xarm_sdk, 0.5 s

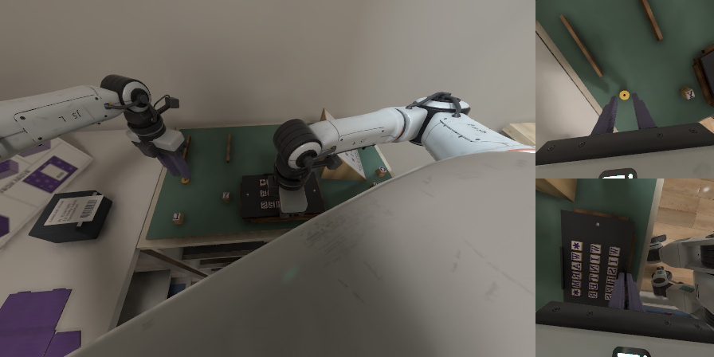R 294 -173 51, 0 0 -100, -91 41 0, 4. L 558 47 61, 0 0 -100, -72 -69 0, 35. Base. Head -28 55. Camera 133 -34 512, 50 -27 -82, -48 -88 0
right.set_servo_cartesian([293.7, -173.3, 51.3, 180.0, 0.0, -114.2])
right.set_gripper_position(29)
left.set_servo_cartesian([557.8, 47.5, 60.9, 179.8, 0.0, -46.4])
left.set_gripper_position(233)
base.move(0.0, 0.0, 0.0)
head.move(-28.4, 55.2)

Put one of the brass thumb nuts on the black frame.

right.set_servo_cartesian([294.0, -174.2, 42.0, 180.2, 0.0, -114.1])
right.set_gripper_position(0)
left.set_servo_cartesian([557.7, 47.7, 60.8, 179.8, 0.0, -46.4])
head.move(-28.3, 55.2)
